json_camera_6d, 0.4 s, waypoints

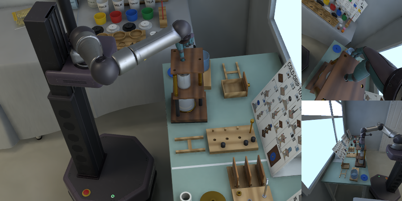R 139 -206 1821, 16 70 70, 5 -71 70, 63, tips 15 8 125, 24 86 125, 6 86 125, -10 43 56, -22 42 51. Base. Camera 1490, -10 -69 -72
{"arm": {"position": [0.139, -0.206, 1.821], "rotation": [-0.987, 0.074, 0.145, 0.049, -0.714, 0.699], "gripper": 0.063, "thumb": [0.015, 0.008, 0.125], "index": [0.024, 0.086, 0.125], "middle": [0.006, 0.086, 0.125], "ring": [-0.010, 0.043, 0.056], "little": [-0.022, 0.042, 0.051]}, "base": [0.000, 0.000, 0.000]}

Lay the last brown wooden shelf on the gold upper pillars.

{"arm": {"position": [0.140, -0.200, 1.828], "rotation": [-0.989, 0.068, 0.133, 0.045, -0.713, 0.699], "gripper": 0.049, "thumb": [0.016, 0.023, 0.124], "index": [0.023, 0.079, 0.125], "middle": [0.006, 0.079, 0.124], "ring": [-0.010, 0.043, 0.056], "little": [-0.021, 0.042, 0.051]}, "base": [0.000, 0.000, 0.000]}
